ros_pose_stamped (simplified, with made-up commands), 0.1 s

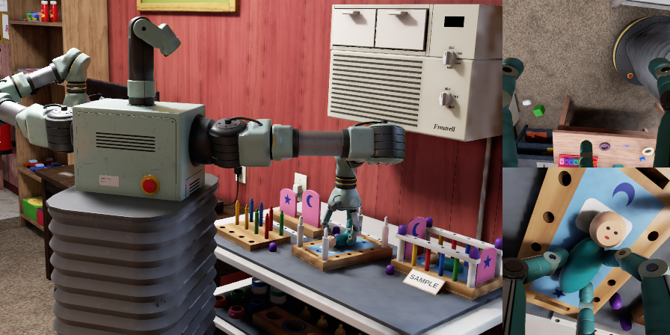R 367 -466 65, -1 -1 -100, 69 72 -1, 42, tips 0 -31 146, 23 14 146, -25 14 146. L 370 372 288, 0 0 -100, 0 -100 0, 142, tips 0 82 147, 71 -41 147, -71 -41 147. Base. Camera -1393 -652 669, 94 25 -23, 26 -97 2
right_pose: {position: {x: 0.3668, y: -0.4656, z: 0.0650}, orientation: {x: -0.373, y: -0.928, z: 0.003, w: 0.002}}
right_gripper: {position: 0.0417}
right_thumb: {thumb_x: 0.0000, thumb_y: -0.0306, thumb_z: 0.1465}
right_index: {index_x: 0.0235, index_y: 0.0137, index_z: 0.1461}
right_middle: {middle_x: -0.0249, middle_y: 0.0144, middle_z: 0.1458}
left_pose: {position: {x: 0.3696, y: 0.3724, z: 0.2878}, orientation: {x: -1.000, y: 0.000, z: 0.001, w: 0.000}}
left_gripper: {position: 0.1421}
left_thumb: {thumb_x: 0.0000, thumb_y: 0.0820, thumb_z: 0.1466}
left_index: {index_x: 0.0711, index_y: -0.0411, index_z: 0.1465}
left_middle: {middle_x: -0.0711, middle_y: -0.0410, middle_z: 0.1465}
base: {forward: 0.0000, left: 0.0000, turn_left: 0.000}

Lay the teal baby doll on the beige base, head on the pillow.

right_pose: {position: {x: 0.3677, y: -0.4652, z: 0.0634}, orientation: {x: -0.374, y: -0.927, z: 0.001, w: 0.000}}
right_gripper: {position: 0.0268}
right_thumb: {thumb_x: 0.0000, thumb_y: -0.0163, thumb_z: 0.1416}
right_index: {index_x: 0.0105, index_y: 0.0027, index_z: 0.1401}
right_middle: {middle_x: -0.0119, middle_y: 0.0033, middle_z: 0.1408}
left_pose: {position: {x: 0.3692, y: 0.3724, z: 0.2880}, orientation: {x: -1.000, y: 0.000, z: 0.001, w: -0.001}}
